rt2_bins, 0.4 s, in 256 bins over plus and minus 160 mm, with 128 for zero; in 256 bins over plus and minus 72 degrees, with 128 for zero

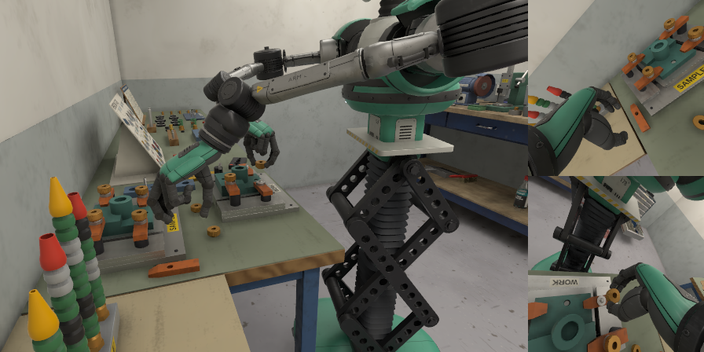R 356 57 127, 1 1 -100, -94 33 0, 23, tips 15 28 124, 24 66 125, 7 67 125, -10 43 56, -22 42 51. L 502 360 129, 1 0 -100, -98 -18 -1, 46, tips 15 -17 124, 24 -77 125, 6 -79 125, -10 -40 66, -22 -39 59. Base. Camera 389 890 381, -5 -94 -33, -100 5 -1

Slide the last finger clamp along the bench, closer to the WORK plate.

0 128 128 126 128 128 158 233 128 128 128 128 128 128 128 128 128 128 128 128 128 128 128 128 128 128 128 128 128 157 128 126 128 128 129 128 128 130 128 128 128 127 128 128 128 128 128 128
